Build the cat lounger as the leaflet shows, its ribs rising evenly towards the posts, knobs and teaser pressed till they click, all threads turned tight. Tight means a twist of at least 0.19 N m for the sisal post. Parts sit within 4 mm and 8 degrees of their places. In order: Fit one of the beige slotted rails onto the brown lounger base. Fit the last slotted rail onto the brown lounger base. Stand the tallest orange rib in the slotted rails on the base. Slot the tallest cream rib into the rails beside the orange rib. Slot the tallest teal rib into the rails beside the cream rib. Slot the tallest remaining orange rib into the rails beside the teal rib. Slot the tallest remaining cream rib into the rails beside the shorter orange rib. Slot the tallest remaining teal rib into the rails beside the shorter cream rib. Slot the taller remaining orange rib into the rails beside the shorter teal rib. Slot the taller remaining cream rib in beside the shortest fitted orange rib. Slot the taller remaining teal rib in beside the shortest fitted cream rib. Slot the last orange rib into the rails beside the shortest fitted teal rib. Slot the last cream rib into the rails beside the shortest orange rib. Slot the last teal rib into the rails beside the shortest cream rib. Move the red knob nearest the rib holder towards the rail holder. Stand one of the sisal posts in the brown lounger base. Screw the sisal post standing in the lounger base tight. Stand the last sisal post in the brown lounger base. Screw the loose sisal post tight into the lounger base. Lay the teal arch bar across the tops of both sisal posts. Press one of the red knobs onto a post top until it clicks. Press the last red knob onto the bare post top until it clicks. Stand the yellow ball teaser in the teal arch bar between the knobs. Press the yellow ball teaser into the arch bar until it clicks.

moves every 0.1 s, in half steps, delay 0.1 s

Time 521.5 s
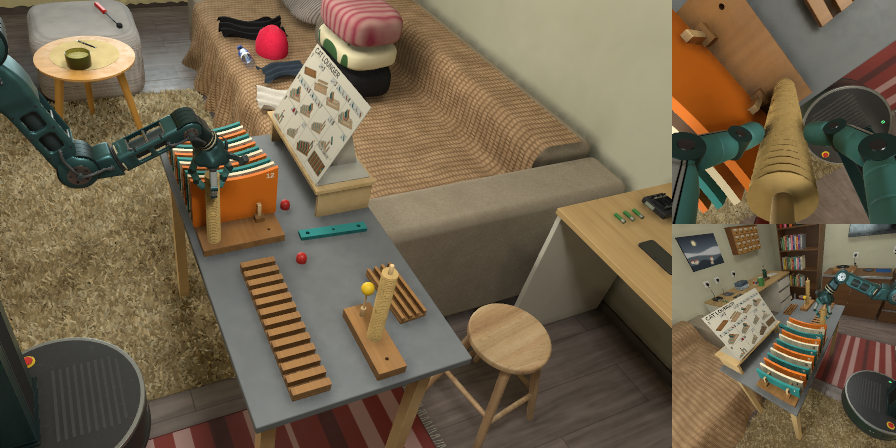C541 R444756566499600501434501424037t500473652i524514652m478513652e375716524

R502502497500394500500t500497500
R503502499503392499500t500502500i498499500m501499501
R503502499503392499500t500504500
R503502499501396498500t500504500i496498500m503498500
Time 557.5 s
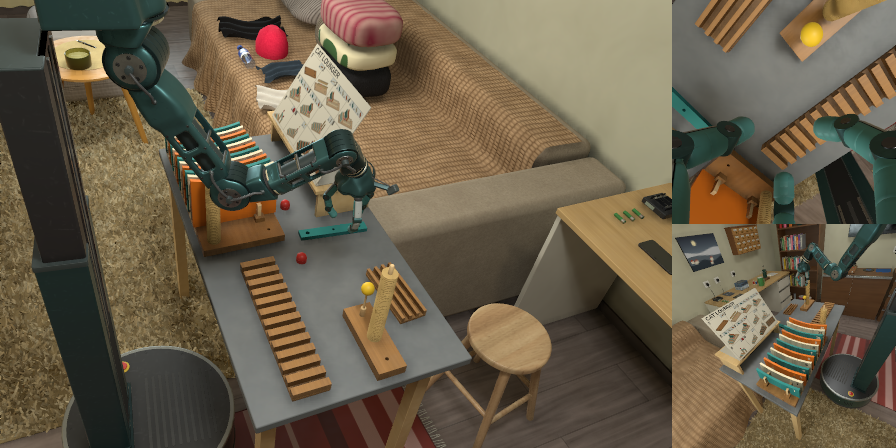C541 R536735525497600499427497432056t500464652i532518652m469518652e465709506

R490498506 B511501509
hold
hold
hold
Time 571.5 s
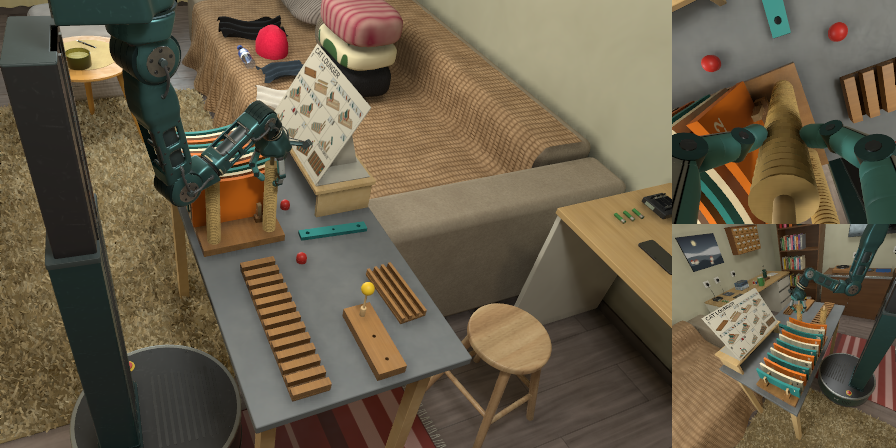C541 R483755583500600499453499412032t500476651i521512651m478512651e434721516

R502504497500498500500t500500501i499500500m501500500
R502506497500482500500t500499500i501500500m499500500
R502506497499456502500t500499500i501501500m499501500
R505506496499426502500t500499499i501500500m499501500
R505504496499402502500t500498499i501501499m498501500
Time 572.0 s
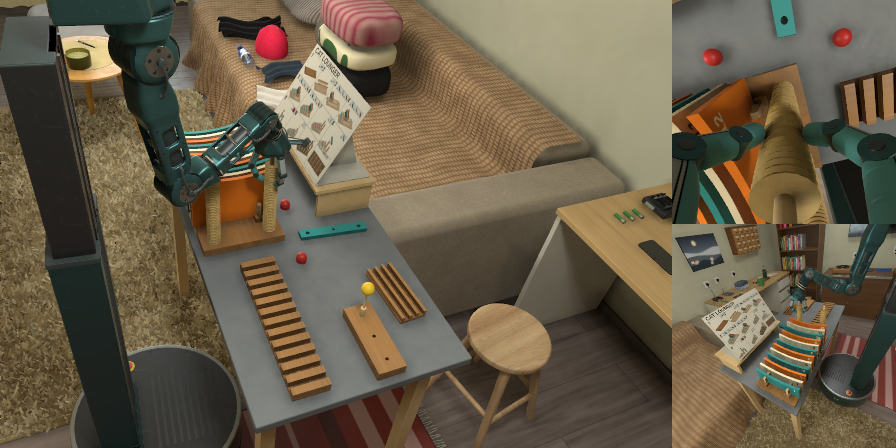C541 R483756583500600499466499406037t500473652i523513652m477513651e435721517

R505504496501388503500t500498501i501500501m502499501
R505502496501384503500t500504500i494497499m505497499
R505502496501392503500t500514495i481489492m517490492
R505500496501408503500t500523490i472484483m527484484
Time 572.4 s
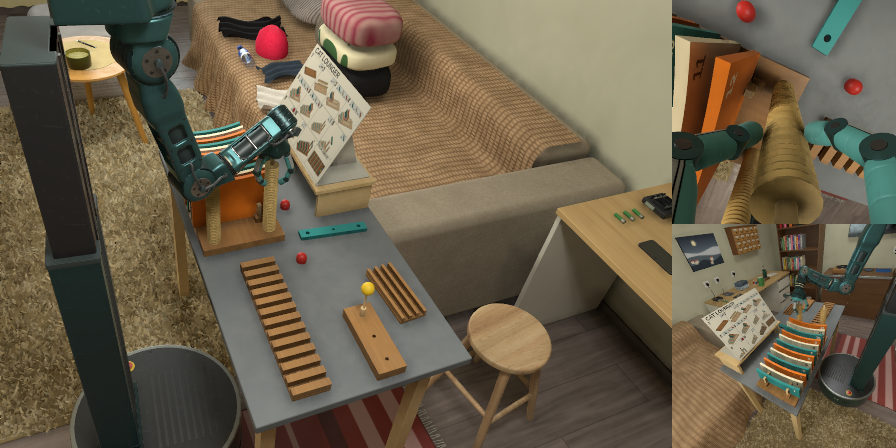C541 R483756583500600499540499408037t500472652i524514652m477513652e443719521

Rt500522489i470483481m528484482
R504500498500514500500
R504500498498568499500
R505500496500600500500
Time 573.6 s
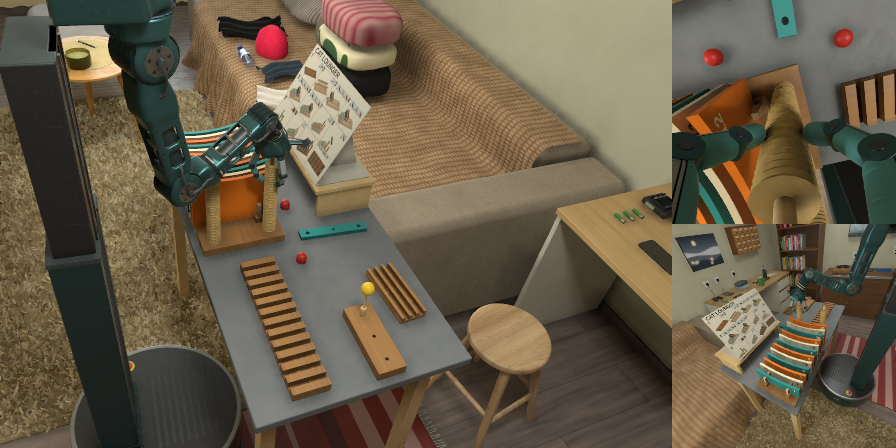C541 R483756583500600500466500406037t500474651i524514652m477513652e435721516

R503504495499388502500t500507498i489494496m510494496
R505502496499382502500t500517494i477487489m522487489
R505502496501390503500t500523490i470483482m530483482
R504502498501408503500t500522489
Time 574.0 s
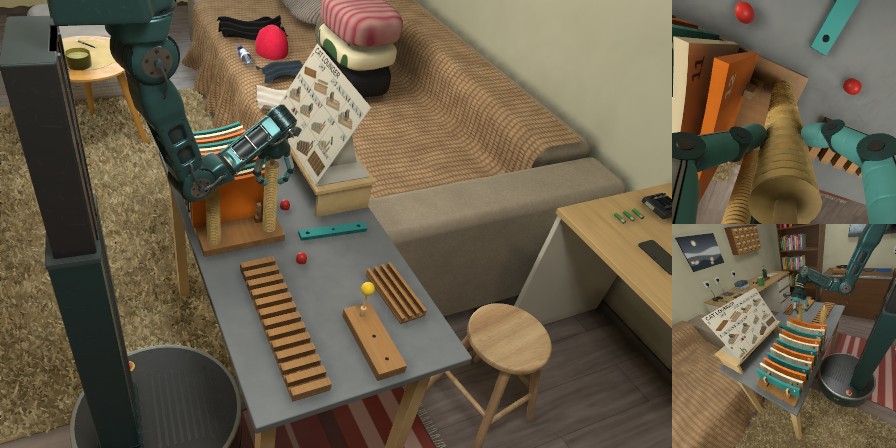C541 R483756583501600499539499408033t500475651i521512651m478513651e443719521

hold
R502502497499512502500
R503502495499566502500
R503502495500600500500
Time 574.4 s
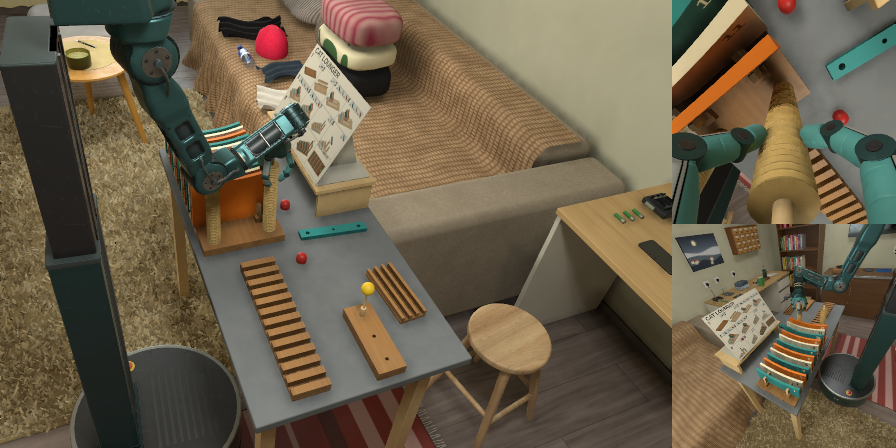C541 R483756583500600500568500427032t500476651i521512651m479512651e447717524

R503502495500614500500
R503502495500616500500
R502502497500608500500t500511496i485492493m515491493
R502502497501592498500t500501500i499500500m501500500
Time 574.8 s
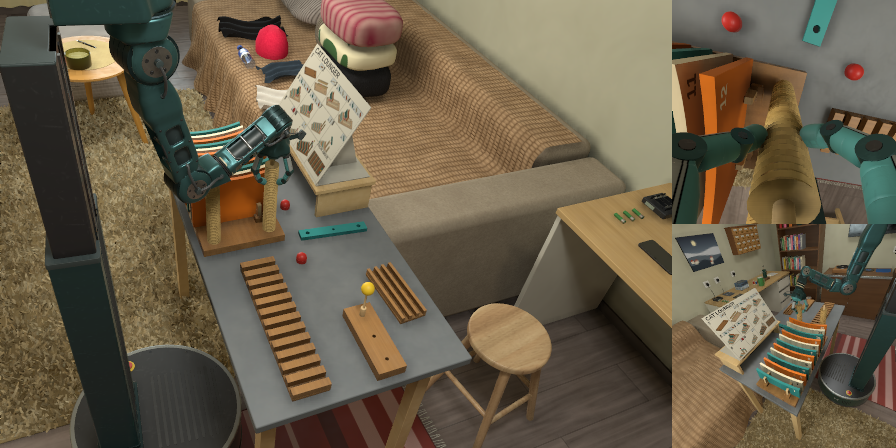C541 R483756583500600499499499400032t500476651i521512651m479512651e438720518

Rt500499500i501500500m499500500
R502502497500486500500t500499500i501500500m499501500
R503504495499434502500t500498499i501500499m499501499
R505504496499402502500i501500499
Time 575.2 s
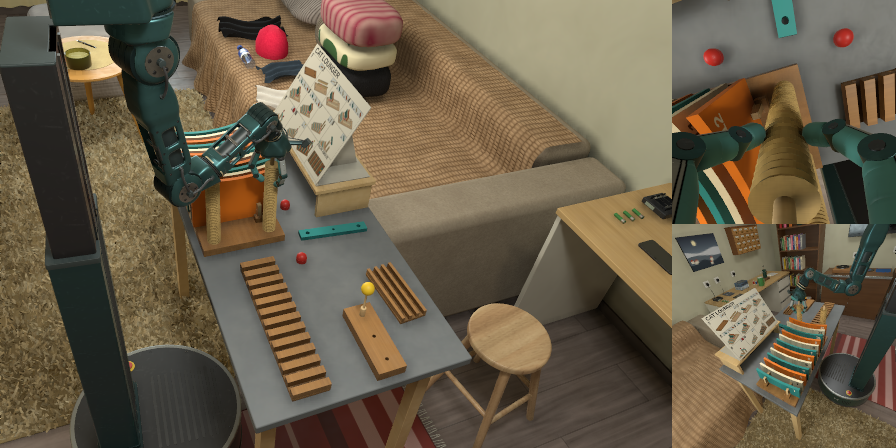C541 R483756583500600500466500406037t500473651i523513652m477513651e435721516

R505502496499388502500t500497502i501501501m502499502
R505502496499382502500t500496502i502501502m501499502
R505502496499392502500i502501501m502499501
R504502498501408503500t500505499i494497498m505497498
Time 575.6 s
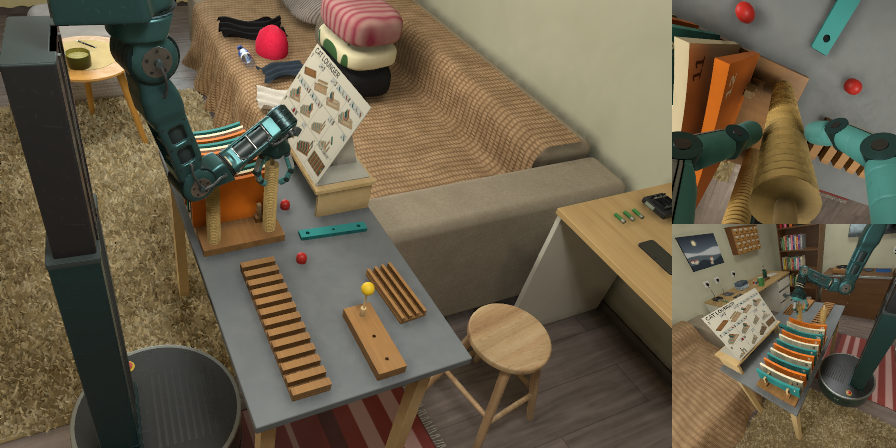C541 R483756583501600499539499408041t500470652i525514652m476514653e443719521

Rt500515495i482489492m518490491
R503500495499512502500t500524490i472484484m528484483
R503500495500566500500t500521489i472484482m530483480
R503500495500600500500t500515493i479488489m523487487
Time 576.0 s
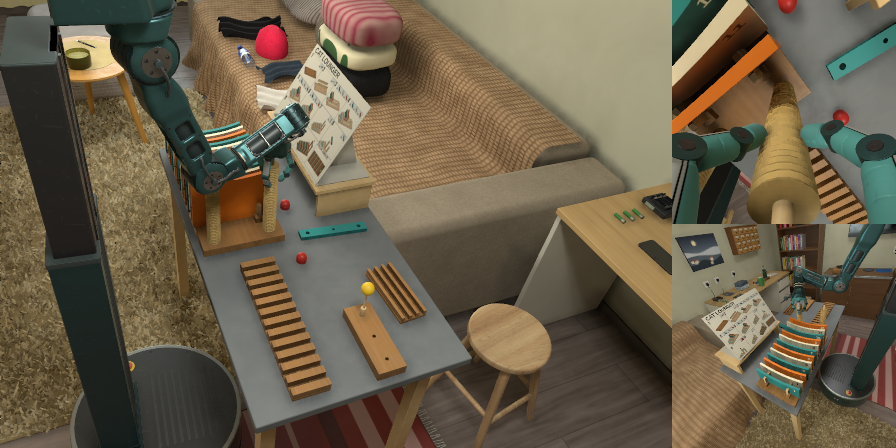C541 R483756583500600499568500427033t500475651i521512651m478513652e447717524

R503500495500614500500t500513495i482490491m521488489
R503500495500616500500t500515493i479488488m524486486
R502500497501608498500t500508497i489494495m513493494
R502500497501592498500t500501500i499500500m501500500
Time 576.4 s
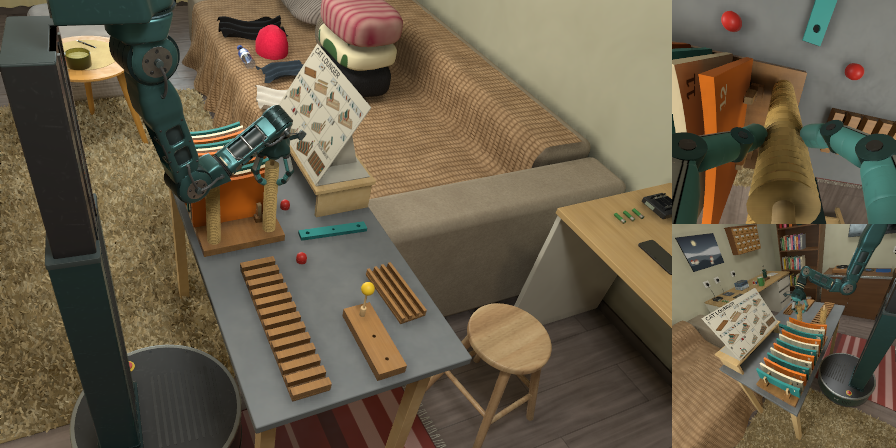C541 R483756583499600499499499400032t500475651i521512651m478513652e438720518

Rt500499500i501500500m499500500
R502500497500486500500t500499500i501500500m499501500
R503502495498432499500t500498499i501500499m499501499
R503504495497402501500t500497499i501501499m498501499
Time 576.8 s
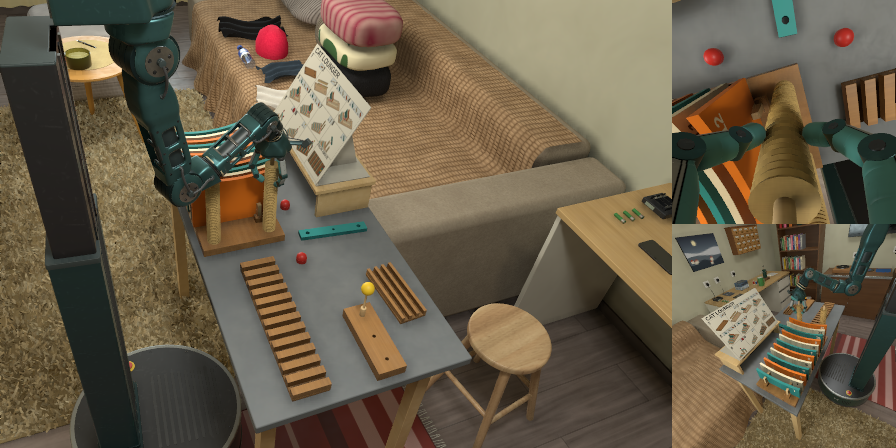C541 R483756583500600500466500406037t500474651i523513652m477514652e435721516

R505504496499388502500t500497501i501501501m501499500
R505502496501384503500t500508499i490494497m512493496
R505502496501392503500t500518494i477487490m523486489
R505502496499408502500t500524489i471483482m530483481
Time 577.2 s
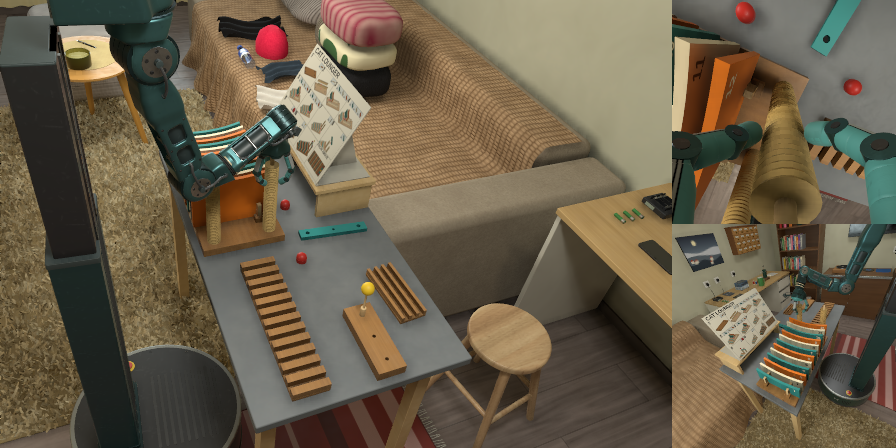C541 R483756583501600499539499408036t500473651i523513651m477513652e443719521

R504500498
R504500498499514502500m528484482
R504500498500566500500
R503500495500600500500t500521490
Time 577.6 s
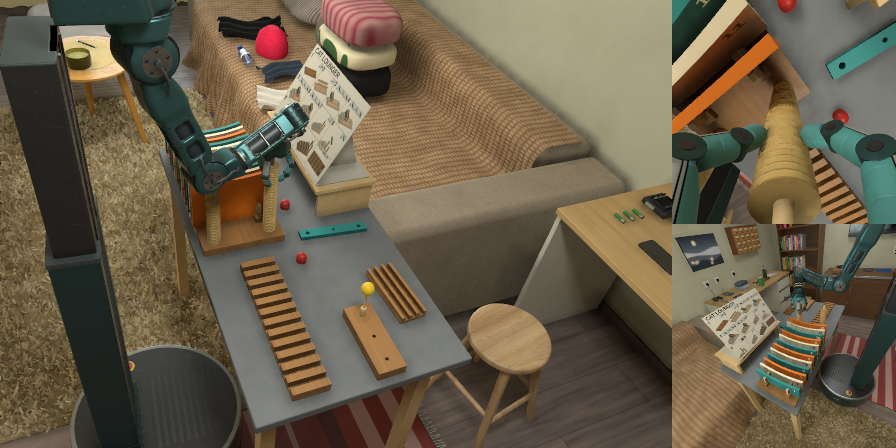C541 R483756583500600499568499427032t500475651i521512651m479512651e447717524

R503500495500614500500i473485483
R503500495500618500500
R502500497501608498500t500511496i485492493m515491493
R502500497501592498500t500499500i499500500m501500500
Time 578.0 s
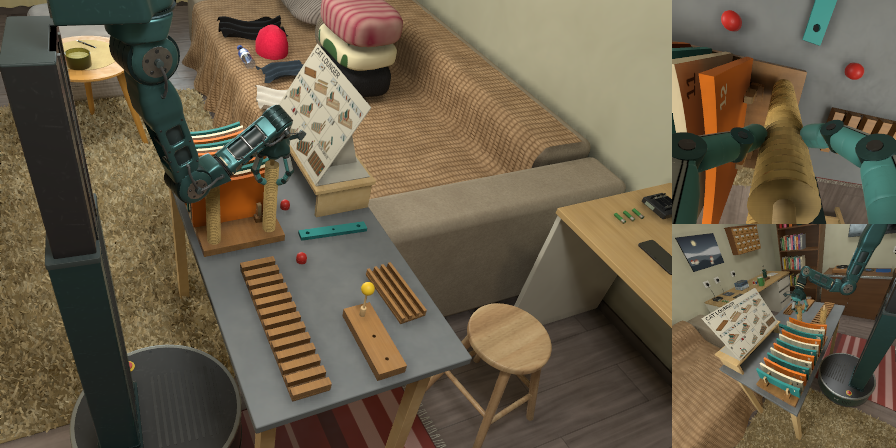C541 R483756583499600499499499400032t500475651i521512651m479512651e438720518

R505500496501564498500i501500500m499500500
R505502496501532498500t500499500i501500500m499501500
Rt500499499i501501499m499501499
Rt500497500i501501499
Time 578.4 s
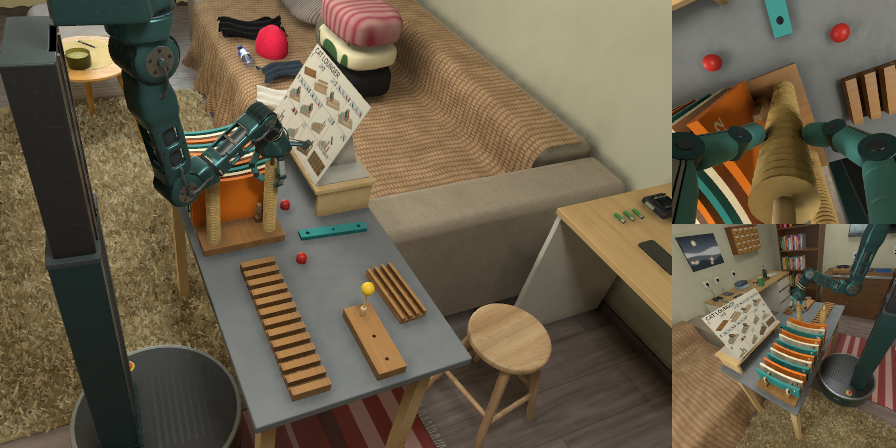C541 R483756583500600500453500412037t500474651i523513652m476514652e434721516

R503504495t500498500m499500499
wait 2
R502504492499500502500
hold
Ri501501501m499501501
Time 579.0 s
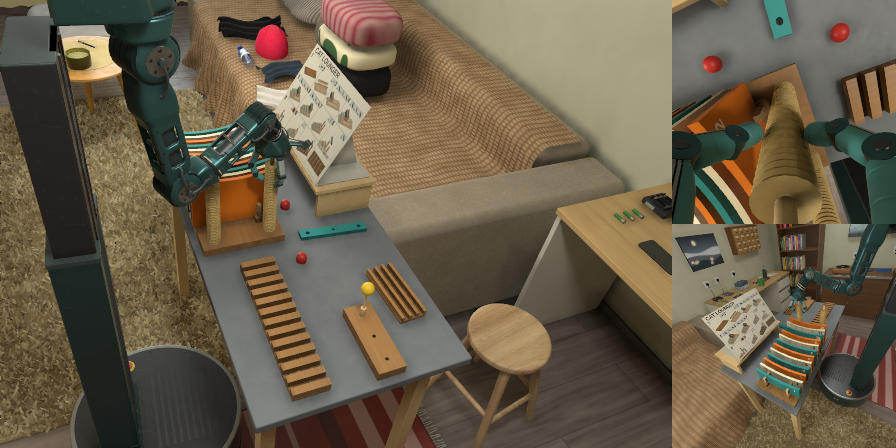C541 R483756583500600500453500412040t500471651i524514651m475514651e434721516

R503504495t500498501i503501501m498501501
Rt500497501i503502501m497502501
R503504495499494502500t500497501
R503502495499470502500i502501501
R503502495500440500500
R506502494500412500500
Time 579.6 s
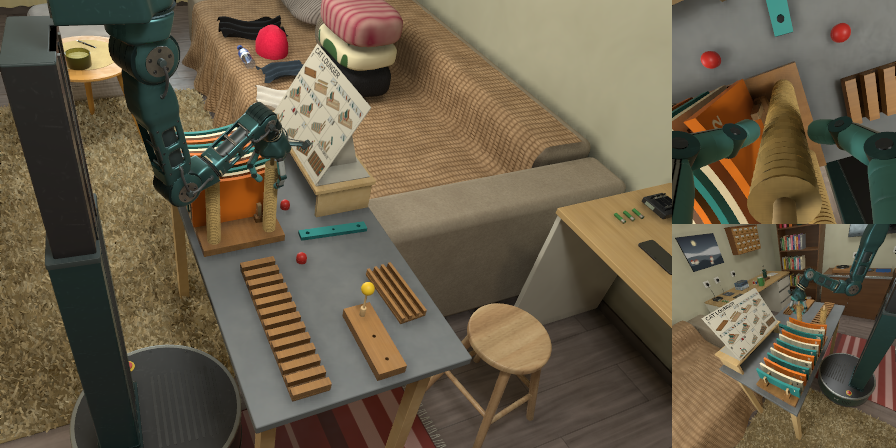C541 R483756583500600499461499408046t500468652i527516652m473516652e434721516

R506502494499394502500t500502500i498499500m502499500
R505502496501386503500t500504500i496498500m503498500
R504502498501386503500i496498500
R504502498501398503500t500504500i496498500m503498500
